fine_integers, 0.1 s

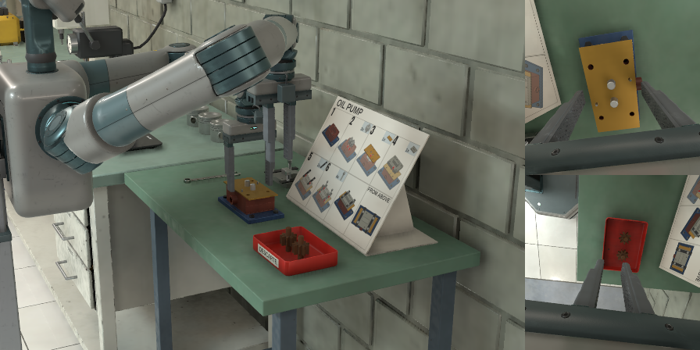R 481 -302 244, 0 0 -100, 100 0 0, 30. L 550 17 71, 0 0 -100, -100 -3 0, 96. Camera -249 -1834 756, 39 87 -31, 91 -41 0
48050,-30178,24372,22179,22200,24,2985,55043,1716,7108,-22556,21808,26,9590

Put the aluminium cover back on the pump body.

48030,-30183,24350,22173,22191,14,2985,55153,1806,9294,-22551,21804,18,9590
